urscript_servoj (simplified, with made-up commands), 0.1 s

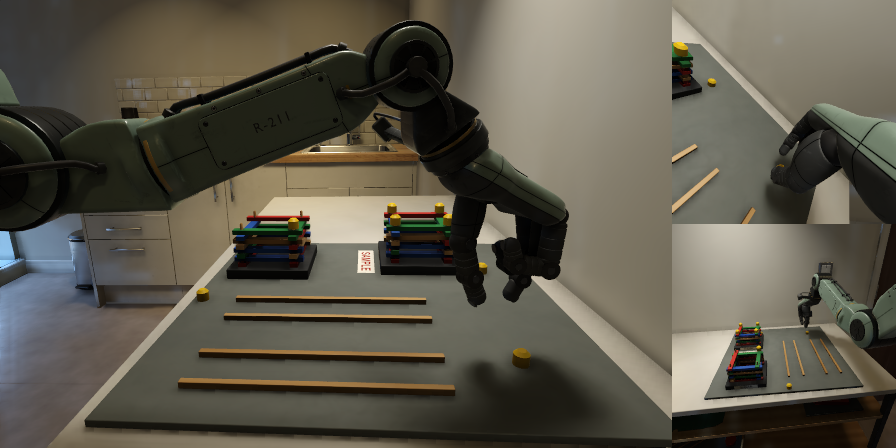R joints -2 34 75 4 -73 -6, 792 61 88, -1 0 -100, 99 14 -1, 11, tips 19 35 149, 21 77 150, 8 53 90, -13 49 80. Torso joints 690. Base. Camera 605 -366 284, 2 96 -26, 100 -3 -2
servoj([-0.0395, 0.6014, 1.3097, 0.0679, -1.2794, -0.0992])
rq_move(231)
set_thumb([0.019, 0.035, 0.149])
set_index([0.021, 0.077, 0.150])
set_middle([0.008, 0.053, 0.090])
set_ring([-0.013, 0.049, 0.080])
set_torso([0.690])
set_base([0.000, 0.000, 0.0000])

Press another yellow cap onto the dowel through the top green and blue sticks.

servoj([-0.0093, 0.6457, 1.1943, 0.0728, -1.2000, -0.1175])
set_index([0.020, 0.077, 0.150])
set_middle([0.007, 0.052, 0.089])
set_base([0.000, 0.000, 0.0003])
